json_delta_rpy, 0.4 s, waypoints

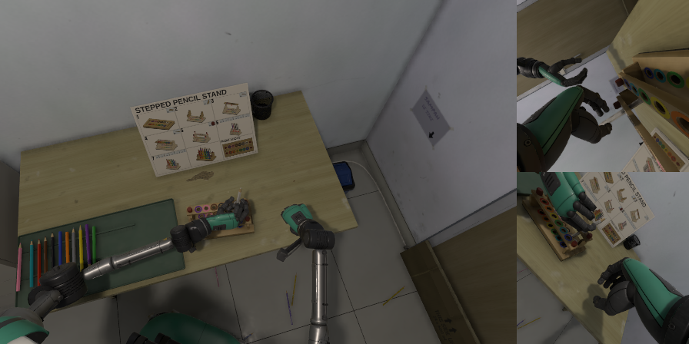R 607 -219 899, 10 -7 -99, 62 78 1, 24, tips 15 27 124, 21 66 125, 4 66 126, -13 67 122, -28 69 110. L 617 -20 892, 97 6 -25, -5 100 5, 20, tips 15 -29 124, 24 -65 125, 6 -64 125, -10 -40 66, -21 -39 59. Base. Camera 271 -228 1937, 41 16 -90, 37 -93 1

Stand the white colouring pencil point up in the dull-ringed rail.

{"right": {"position": {"x": -0.2, "y": 0.0, "z": 0.2}, "thumb": {"thumb_x": 0.3, "thumb_y": 0.1, "thumb_z": -0.1}, "index": {"index_x": 0.0, "index_y": 0.1, "index_z": 0.0}, "ring": {"ring_x": 0.1, "ring_y": -0.7, "ring_z": 0.0}, "little": {"little_x": 0.0, "little_y": 0.2, "little_z": 0.0}}, "left": {"position": {"x": 9.0, "y": -1.6, "z": 5.2}, "rotation": {"roll": 2.5, "pitch": 9.0, "yaw": 0.0}, "grip": 0.22, "thumb": {"thumb_x": 0.1, "thumb_y": 0.2, "thumb_z": 0.1}, "index": {"index_x": 0.5, "index_y": -0.3, "index_z": 0.0}, "middle": {"middle_x": 0.0, "middle_y": -0.1, "middle_z": -0.1}, "ring": {"ring_x": -0.1, "ring_y": 0.0, "ring_z": 0.1}, "little": {"little_x": 0.2, "little_y": -0.1, "little_z": 0.0}}}
